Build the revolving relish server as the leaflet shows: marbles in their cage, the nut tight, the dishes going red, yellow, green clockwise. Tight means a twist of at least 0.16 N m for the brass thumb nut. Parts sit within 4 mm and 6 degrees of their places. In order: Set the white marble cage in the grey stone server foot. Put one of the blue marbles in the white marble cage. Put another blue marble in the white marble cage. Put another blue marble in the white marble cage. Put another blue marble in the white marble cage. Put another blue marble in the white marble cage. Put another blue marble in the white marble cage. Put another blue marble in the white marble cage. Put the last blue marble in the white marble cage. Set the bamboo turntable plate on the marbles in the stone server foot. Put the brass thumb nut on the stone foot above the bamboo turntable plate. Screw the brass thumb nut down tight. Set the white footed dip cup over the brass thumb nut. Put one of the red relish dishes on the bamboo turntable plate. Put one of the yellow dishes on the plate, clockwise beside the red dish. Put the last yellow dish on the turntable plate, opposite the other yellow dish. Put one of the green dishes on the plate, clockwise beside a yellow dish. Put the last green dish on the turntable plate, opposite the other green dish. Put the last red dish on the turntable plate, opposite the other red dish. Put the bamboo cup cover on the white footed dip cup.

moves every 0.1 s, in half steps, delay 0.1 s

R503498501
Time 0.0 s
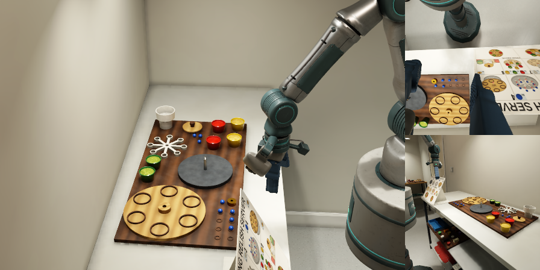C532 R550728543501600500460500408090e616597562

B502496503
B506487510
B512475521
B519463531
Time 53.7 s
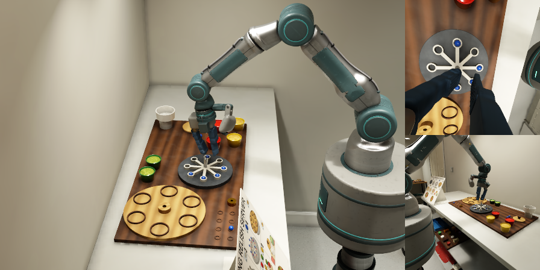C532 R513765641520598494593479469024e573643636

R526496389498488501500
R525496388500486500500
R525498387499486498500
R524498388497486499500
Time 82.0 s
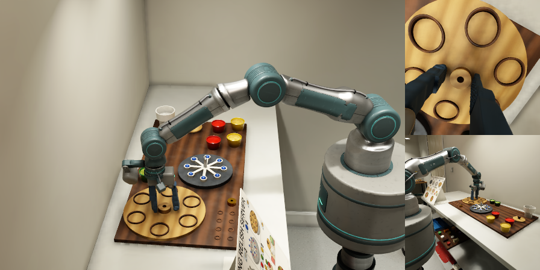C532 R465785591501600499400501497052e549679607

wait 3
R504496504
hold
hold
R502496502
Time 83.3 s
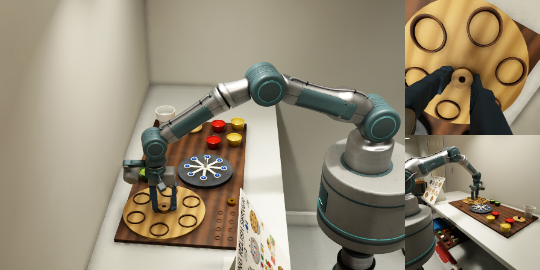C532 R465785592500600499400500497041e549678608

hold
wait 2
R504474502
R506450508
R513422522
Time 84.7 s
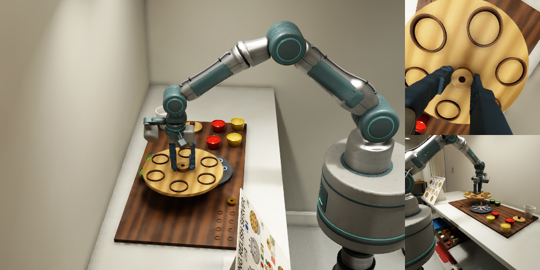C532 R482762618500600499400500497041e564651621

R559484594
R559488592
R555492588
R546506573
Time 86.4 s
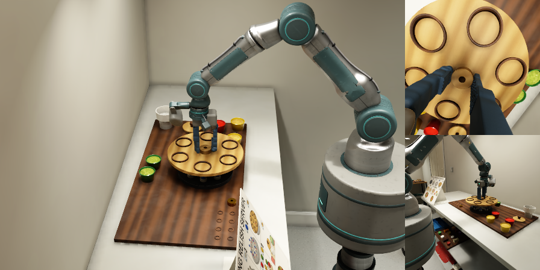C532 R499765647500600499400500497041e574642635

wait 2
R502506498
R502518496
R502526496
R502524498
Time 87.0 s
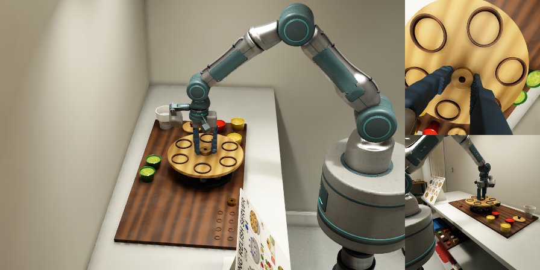C532 R499767646500600499400500497041e573643635

R504512500
hold
hold
hold
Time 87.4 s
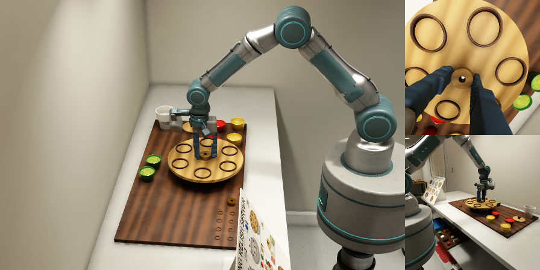C532 R499771646500600499400500497041e571645636

R502508500
R502520500
R502526500
R502518498
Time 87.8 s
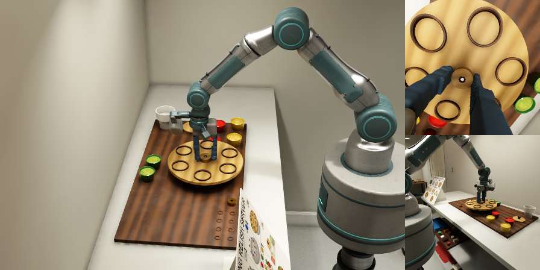C532 R499774646500600499400500497041e570646636

R502512498
R502506498
R502502500
hold
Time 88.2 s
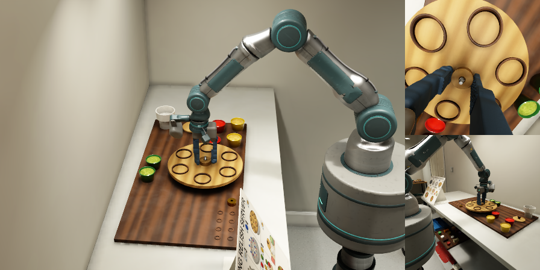C532 R499777646500600499400500497041e568648636

hold
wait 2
R500502498500500500510
R498498498500500500509
hold
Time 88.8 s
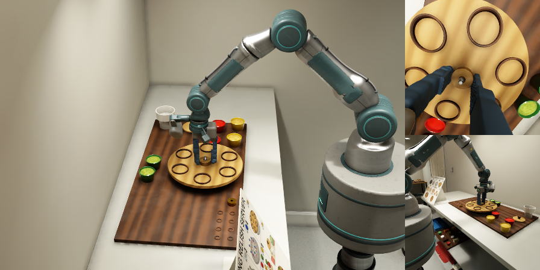C532 R499777646500600499400500497041e568648636

hold
hold
hold
hold
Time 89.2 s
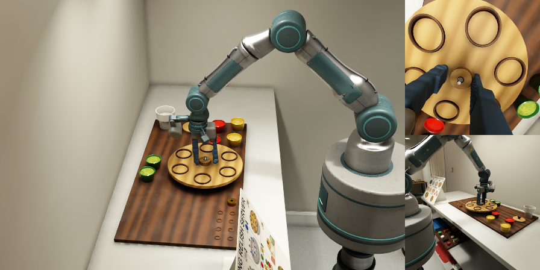C532 R498777646500600499400500497050e568648636

hold
R502472500
R504448498
R511438482500492502500
R521452463500484502500
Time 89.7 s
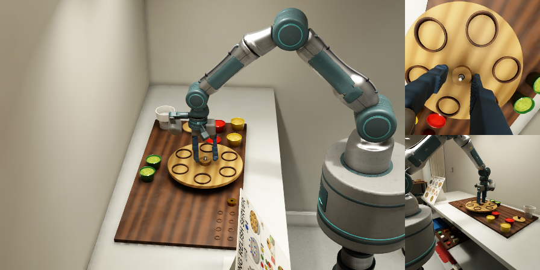C532 R498772646500600499400500497050e570646636

R533474440500474502500
R542496423500466502500
R547510413500462502500
R547514414498460502500
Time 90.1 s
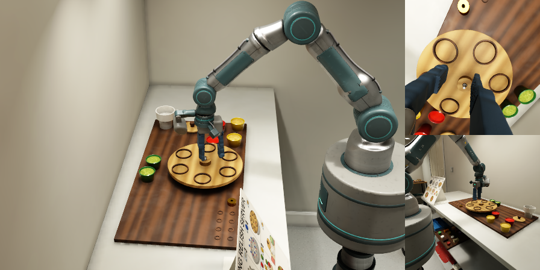C532 R504767635499600499402498480050e577639630

R548516413498460501500
R548516415497460503500
R549516414498462504500
R547516416496462503500
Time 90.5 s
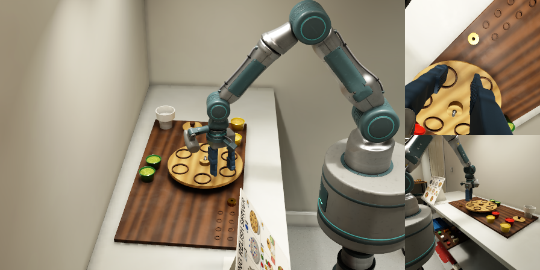C532 R514770617497600498412496453050e581636622

R541522422497466501500
R536528437497472501500
R522526461497482500500
R511518483
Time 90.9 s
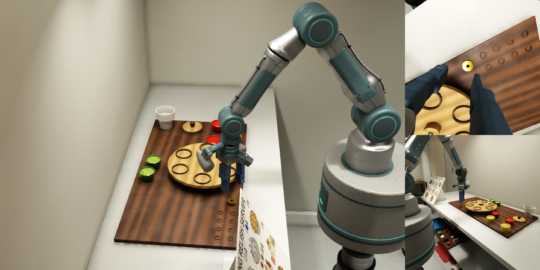C532 R522775602496600496425495434050e582636614

R505510497
R503502500500500500500
R501498501
hold
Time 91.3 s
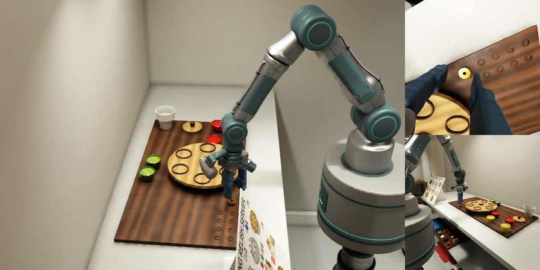C532 R523778599496600496428494431050e581637613

hold
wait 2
R502498504
hold
hold
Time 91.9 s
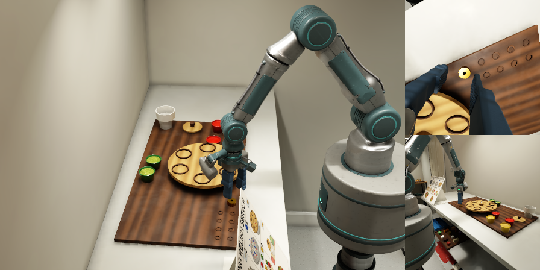C532 R523778599496600496428494431050e581637613

hold
R501516501500500500489
R501534501
R501540501
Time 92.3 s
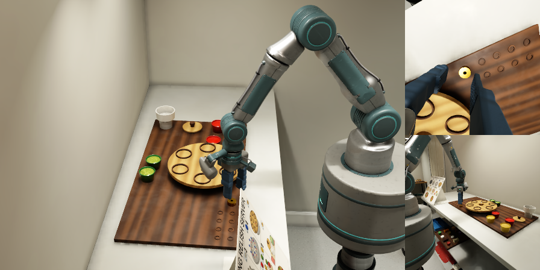C532 R523779600496600496428494431048e580637613

R501534501
R503524503
R503518503
hold
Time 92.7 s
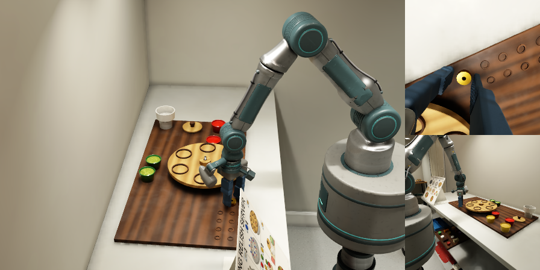C532 R523787600497600496428495431039e575642612

R503500500
hold
hold
R503498503499500501461
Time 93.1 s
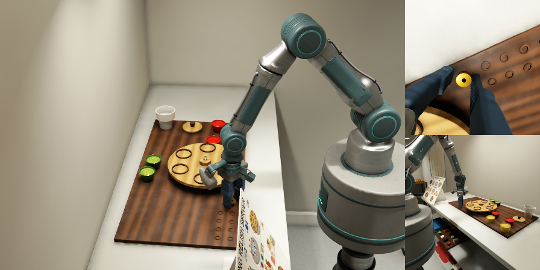C532 R523788600496600496428495431039e574642612

R504498504
hold
hold
hold
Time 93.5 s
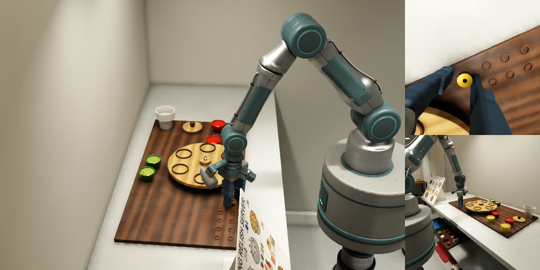C532 R524788600496600495428494431039e574642612

hold
hold
hold
hold
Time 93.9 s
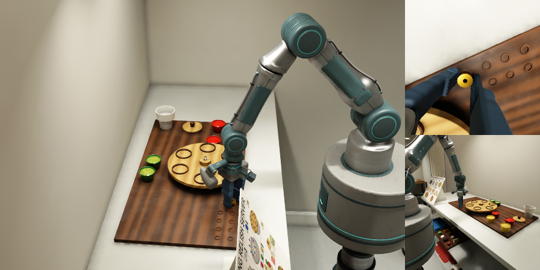C532 R524788600496600495428494431029e574642612

R503474503
R500448506500498500500
R494430519500492500500
R485430538500484500500
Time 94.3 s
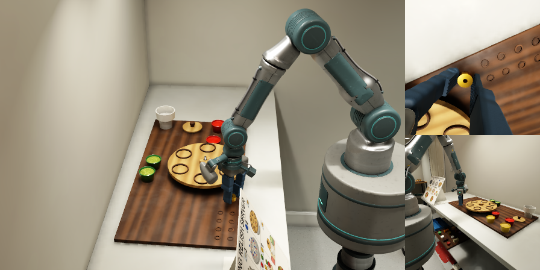C532 R523782601496600495429494430029e578639613

R472440562500474500500
R466452579500466500500
R463464587500462500500
R464468587500462500500
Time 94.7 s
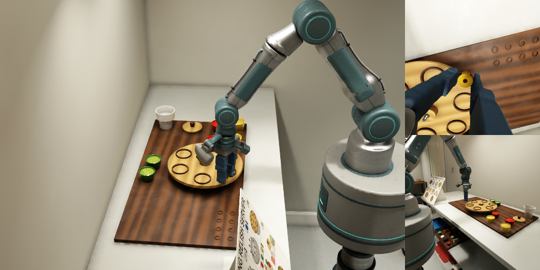C532 R517771613497600494444493418029e582635620

R462470586502462499500
R462470585503462501500
R463476583501464502500
R467484578501466502500
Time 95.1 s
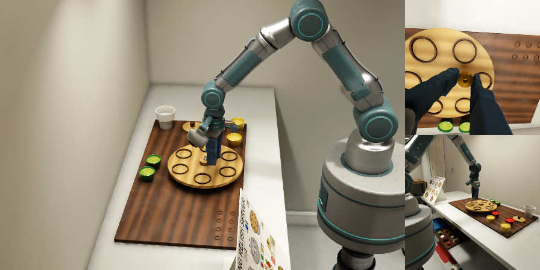C532 R509765631498600493468493405029e581636629

R474502561500474500500
R482516540502482499500
R492520518
R499510506
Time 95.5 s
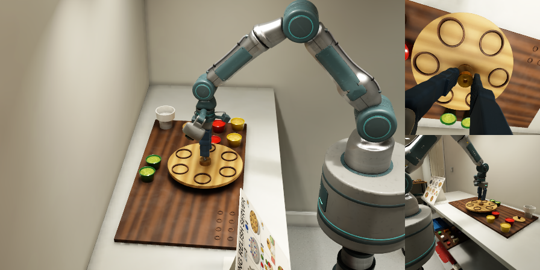C532 R504767642500600492485492401029e576640635

R504502499500500502500
hold
R502498500
hold
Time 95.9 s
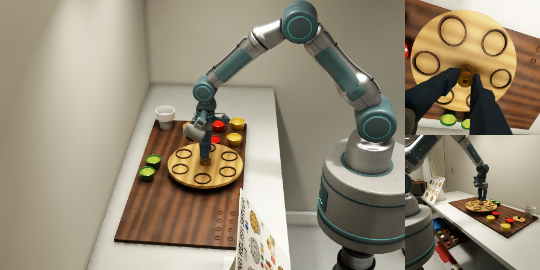C532 R504768642499600493485493401029e576641636

hold
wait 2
R504496497
hold
R502498498
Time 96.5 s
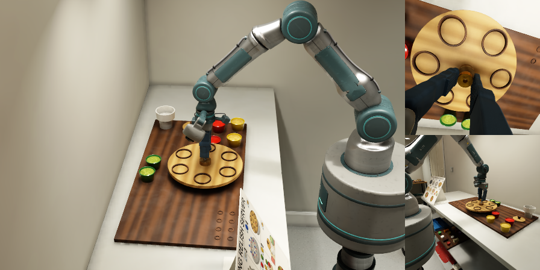C532 R504768642499600493485493401029e576641636

hold
hold
R502506500
R502516500500500502500
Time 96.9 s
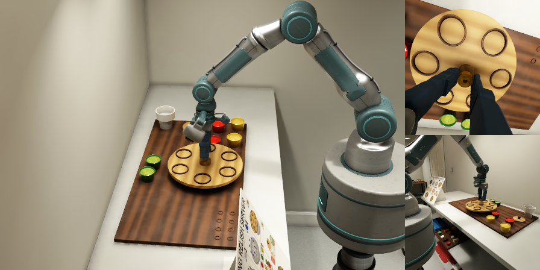C532 R504768642499600493485493401029e575641635

R502518500
R502512500
hold
hold
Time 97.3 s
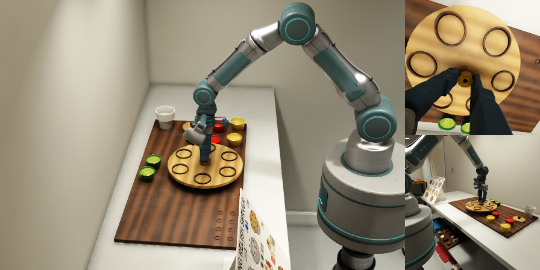C532 R504771642498600493485493401029e574642636

R498500500500526500500
R494500501500554500500
R491502504500582500500
R489502506500600500500
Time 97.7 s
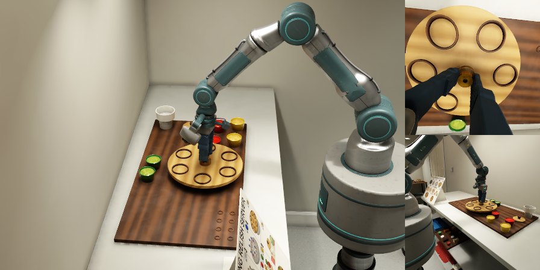C532 R503771643497600493462493408029e574642636

R492502509503608501500
R493502511503610500500
R496500512500610500500
R498500512500612500500
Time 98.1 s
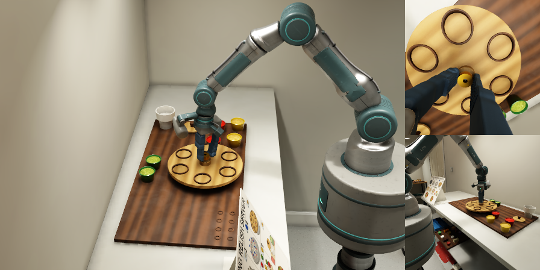C532 R501771645494600498409494460029e574642635

R500500513500612500500
R503500514502610500500
R507500513502610500500
R510500512500612500500
